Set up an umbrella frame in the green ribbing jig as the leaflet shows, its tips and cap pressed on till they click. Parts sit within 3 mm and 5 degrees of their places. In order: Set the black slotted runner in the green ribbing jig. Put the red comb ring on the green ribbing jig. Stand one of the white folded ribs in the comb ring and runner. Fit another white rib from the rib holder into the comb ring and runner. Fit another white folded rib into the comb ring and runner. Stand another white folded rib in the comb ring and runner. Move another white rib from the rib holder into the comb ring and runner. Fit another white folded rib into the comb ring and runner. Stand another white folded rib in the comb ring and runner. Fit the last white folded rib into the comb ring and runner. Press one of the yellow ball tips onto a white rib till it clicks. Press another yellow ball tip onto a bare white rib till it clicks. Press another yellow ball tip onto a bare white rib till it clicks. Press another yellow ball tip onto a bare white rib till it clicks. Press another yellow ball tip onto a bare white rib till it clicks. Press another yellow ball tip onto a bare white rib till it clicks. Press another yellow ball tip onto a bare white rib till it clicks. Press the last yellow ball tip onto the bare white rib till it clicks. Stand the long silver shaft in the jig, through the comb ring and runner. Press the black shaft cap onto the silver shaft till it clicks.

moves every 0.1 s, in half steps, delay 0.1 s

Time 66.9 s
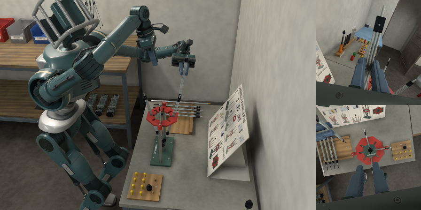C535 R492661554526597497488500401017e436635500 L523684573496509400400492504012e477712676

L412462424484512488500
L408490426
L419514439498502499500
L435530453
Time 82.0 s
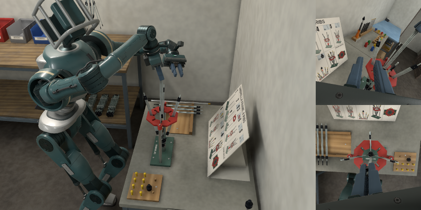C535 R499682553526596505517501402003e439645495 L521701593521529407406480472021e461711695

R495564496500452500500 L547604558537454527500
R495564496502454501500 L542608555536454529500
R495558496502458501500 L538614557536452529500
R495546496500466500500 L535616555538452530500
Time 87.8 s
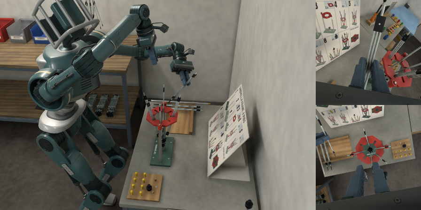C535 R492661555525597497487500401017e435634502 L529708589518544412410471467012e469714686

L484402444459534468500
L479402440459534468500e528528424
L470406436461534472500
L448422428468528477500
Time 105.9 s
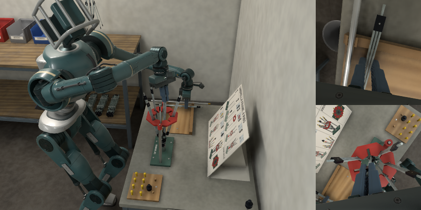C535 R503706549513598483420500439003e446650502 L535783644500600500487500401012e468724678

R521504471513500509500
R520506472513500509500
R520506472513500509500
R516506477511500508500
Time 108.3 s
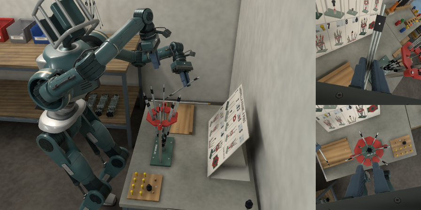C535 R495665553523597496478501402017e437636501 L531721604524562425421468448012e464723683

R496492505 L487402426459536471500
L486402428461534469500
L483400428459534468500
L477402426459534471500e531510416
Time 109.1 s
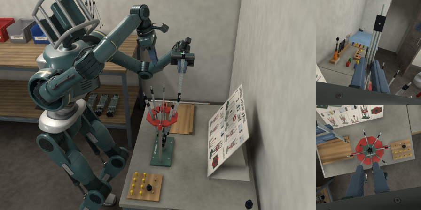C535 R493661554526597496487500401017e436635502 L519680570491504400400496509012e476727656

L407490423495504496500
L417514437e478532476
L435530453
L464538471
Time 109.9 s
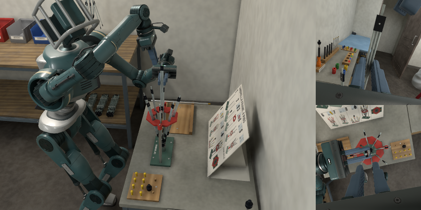C535 R493661555526597496487500401017e436635502 L499685552488500401401500512012e469737648

hold
R517514497
R532530493
R536542494 L502500501
R528540496
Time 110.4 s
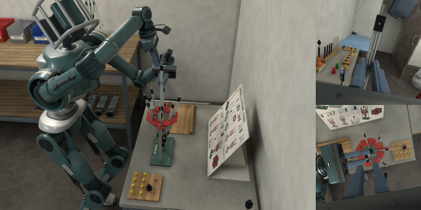C535 R496664554526597496487500401017e437637502 L498685552488501401401500512012e469737648

R514526498
hold
hold
R500498500500500500482
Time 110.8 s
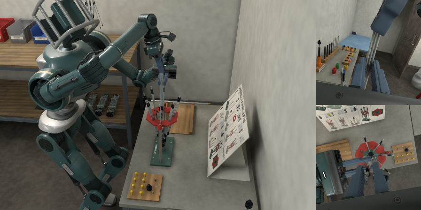C535 R500670553526597496487500401017e439639502 L499685552488501401401500512012e469737648

hold
hold
hold
hold
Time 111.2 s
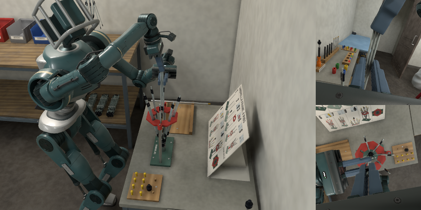C535 R500670553526597496487500401004e439639502 L499685552488500401401500512012e469737648

hold
hold
hold
L500500500500500500514
hold
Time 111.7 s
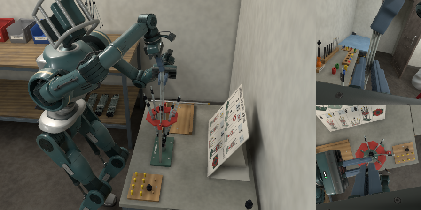C535 R500670553526597497487500401003e439640501 L499685552488500401401500512012e469737648

hold
hold
L502500524
L509500566
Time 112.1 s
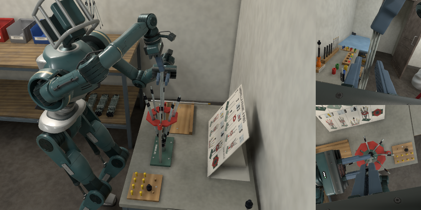C535 R500670553526597496487499401003e439639502 L499685552488500401401500512026e469737648

L515502599
L516502608500502500500
R502516501500490500500 L522512600494508501540e478506544
R503542502502470501500 L534528589489516502540e480510518
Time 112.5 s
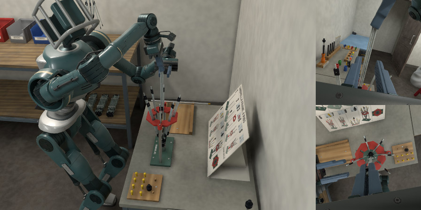C535 R500670553526597496488500401003e439639502 L501685572487500401401500513026e466737660

R505562504502458501500 L546544573484526505540e493508493
R506568505503452500500 L556558553478534506540
R505568506501452498500 L554560534475536507540
R504566505500454500500 L544550522478530506540
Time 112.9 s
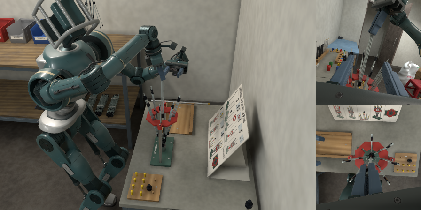C535 R501682554526596505518501402003e441646496 L511695586469486406405499532058e464738659

R504566505502454501500 L528534513486520505537
R504566505502454501500e505542479 L511516505
R504560505501458498500e505536484
R502548504501466498500
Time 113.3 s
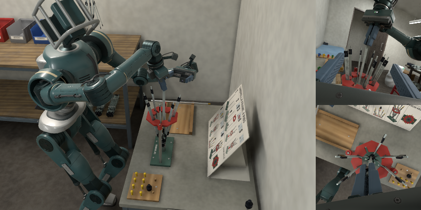C535 R502696555523596514549501413003e443656491 L516701589458477412410500543094e469736653

R502532501500476500500
L500500500500500500500
L500500500
hold
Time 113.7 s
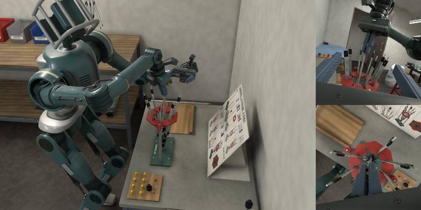C535 R502702556521596517561501421003e443661489 L516701589458478412410500543100e469736653

hold
R500508503
R501518506
R499524504
R499520502
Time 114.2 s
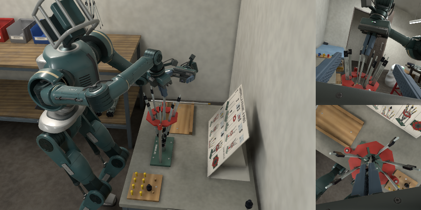C535 R502704556521596517561501420003e444661490 L516701589458478412410500543100e469736653

R500512500
hold
hold
hold
R508500506498500503500
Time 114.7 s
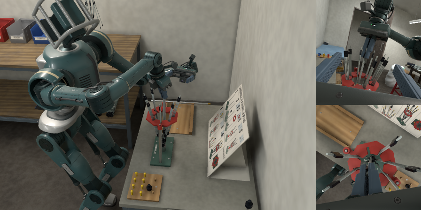C535 R502706556521596517560501420003e444662489 L516701589458478412410500543100e469736653

R518500513494500508500
R528502520491500513500
R534502525489500515500
R536504526488500516500
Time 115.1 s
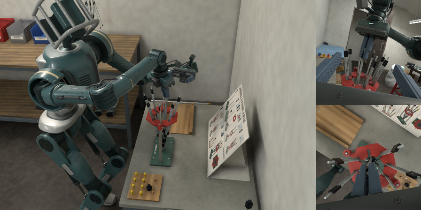C535 R505707559516598513561501420003e448662496 L516701589458478412410500543100e469736653

R536506526488500516500
R529506521491502513500
R523506516491502509500
R511502508
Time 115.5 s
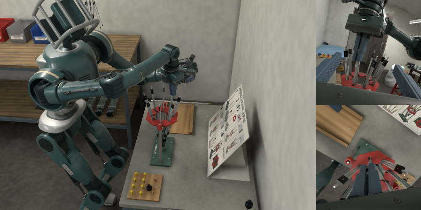C535 R512708564504600506560502420003e454662512 L516701589458478412410500543100e469736653

R503500502499500502500
hold
R500500500
hold
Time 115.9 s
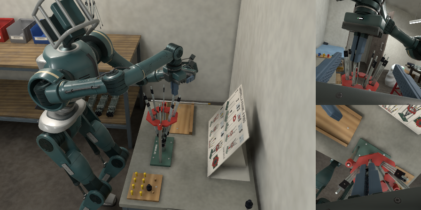C535 R514708565502600504560501420003e455662516 L516701589458478412410500543100e469736653

hold
R500500500500500500514
hold
hold
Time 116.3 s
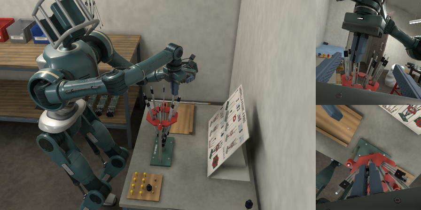C535 R514708565502600504560501420010e455662516 L516701589458478412410500543100e469736653

hold
hold
hold
R500474497500498500500
R496428492500496500500
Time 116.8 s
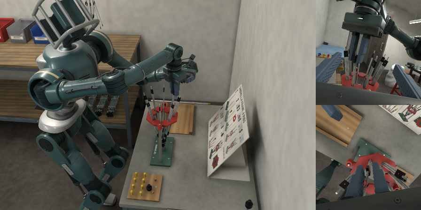C535 R514708565502600504560501420017e455662516 L516701589458478412410500543100e469736653

R486410468500488500506
R469434431499474502500
R457468400497462500500
R452486386497458500500
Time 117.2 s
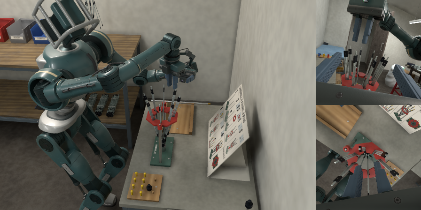C535 R511694558502600503568501426023e452656512 L516701589458478412410500543100e469736653

R450494385498456503500
R450496388498456503500
R450500388498454503500e442504413
R449508389496452502500e431494421
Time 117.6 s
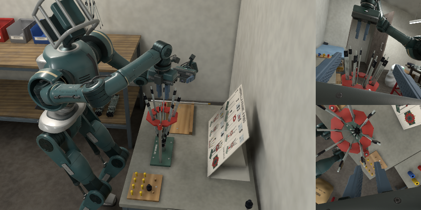C535 R499692531501600502589500455023e442656490 L516701589458478412410500543100e469736653

R448520401496446502500e434504428
R451536418496442502500
R456552438496440502500
R462564457497438500500
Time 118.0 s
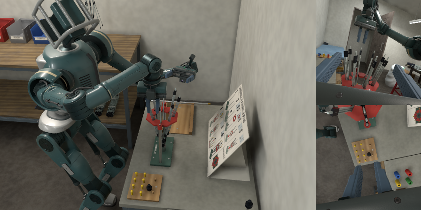C535 R489697512501600500600499493023e429658474 L516701589458478412410500543100e469736653

R466574475496438499500
R469582488496438499500
R472588497497440498500
R474590506497440498500
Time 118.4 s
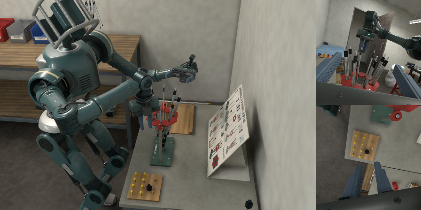C535 R482713507503600497593498537023e421667466 L516701589458478412410500543100e469736653

R474592508497438498500
R474594508498438499500
R474594508498438499500
R474592508497440498500
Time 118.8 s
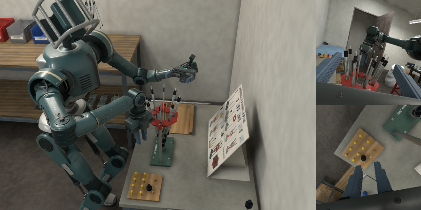C535 R476733508506600497568498573023e417676462 L516701589458478412410500543100e469736653

R473596510497440498500
R474596508497440498500
R474604508497444498500
R480612508498454499500
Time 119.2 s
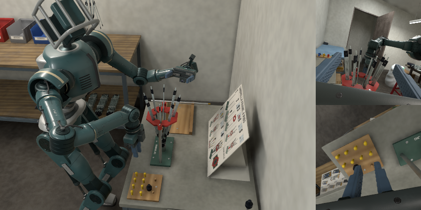C535 R471753510509600498531499595023e413685460 L516701589458478412410500543100e469736653

R486608505498470499500
R496588502498486499500
R499556502e510518507
R500526500
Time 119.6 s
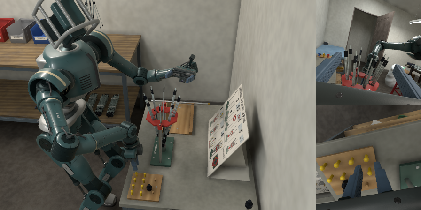C535 R468774511510599498512501599023e414694461 L516701589458478412410500543100e469736653

hold
hold
hold
R501514498
R501528496
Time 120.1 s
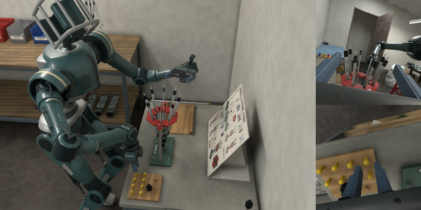C535 R468775511510599498513501599023e414694462 L516701589458478412410500543100e469736653

R499536494
R501532496
R500520497
hold
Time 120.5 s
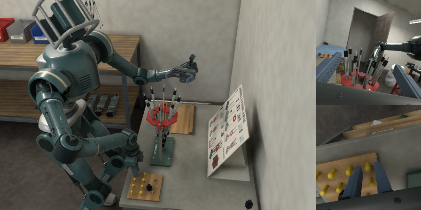C535 R468782510510599498513501599023e415697463 L516701589458478412410500543100e469736653

hold
R500500500500500500476
hold
hold
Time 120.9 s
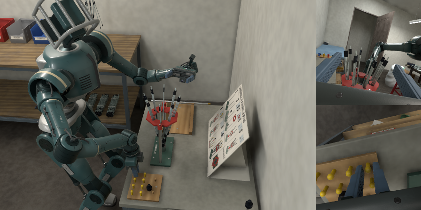C535 R468783510510599498513501599014e415698463 L516701589458478412410500543100e469736653

hold
hold
hold
R500480500
R502454501
